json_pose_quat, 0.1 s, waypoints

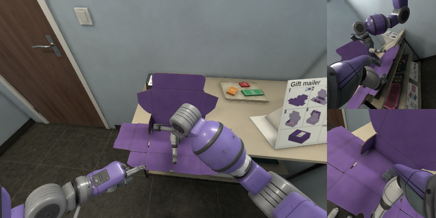R 408 -20 858, -38 0 -93, 93 0 -38, 96, tips 17 -31 114, 21 104 125, 4 103 126, -12 107 122. L 283 145 859, 33 -25 -91, -55 73 -40, 6, tips 28 -55 113, 24 -111 120, 5 -40 64, -10 -38 59. Base. Camera 148 7 1358, 70 6 -72, 9 -100 0
{"right": {"position": [0.408, -0.020, 0.858], "rotation": [0.136, -0.695, -0.692, 0.137], "gripper": 0.096, "thumb": [0.017, -0.031, 0.114], "index": [0.021, 0.104, 0.125], "middle": [0.004, 0.103, 0.126], "ring": [-0.012, 0.107, 0.122]}, "left": {"position": [0.283, 0.145, 0.859], "rotation": [0.117, -0.323, 0.922, -0.178], "gripper": 0.006, "thumb": [0.028, -0.055, 0.113], "index": [0.024, -0.111, 0.120], "middle": [0.005, -0.040, 0.064], "ring": [-0.010, -0.038, 0.059]}, "base": [0.000, 0.000, 0.000]}

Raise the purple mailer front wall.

{"right": {"position": [0.406, -0.021, 0.852], "rotation": [0.146, -0.694, -0.690, 0.147], "middle": [0.003, 0.119, 0.122], "ring": [-0.012, 0.106, 0.122]}, "left": {"position": [0.284, 0.144, 0.858], "gripper": 0.000, "thumb": [0.030, -0.079, 0.091], "index": [0.025, -0.126, 0.113]}, "base": [0.000, 0.000, 0.001]}
